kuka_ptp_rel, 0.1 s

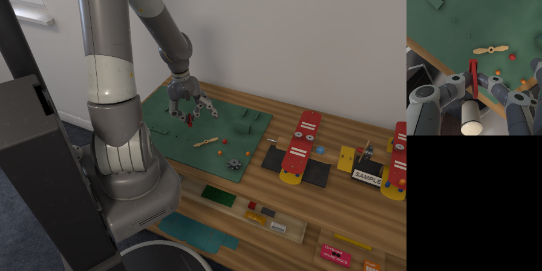R joints -64 17 -24 132 -4 34 45, 376 251 935, 10 -2 -99, 95 -29 10, 0, tips 0 -13 175, 30 95 176, 0 10 178, -30 95 176. Torso joints 773. Base. Camera -50 -518 1636, 40 63 -67, 84 -55 -2

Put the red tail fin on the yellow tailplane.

PTP_REL {A1 3.44, A2 -0.25, A3 0.09, A4 -0.35, A5 -0.01, A6 0.34, A7 -5.31}
GRIP(0.2)
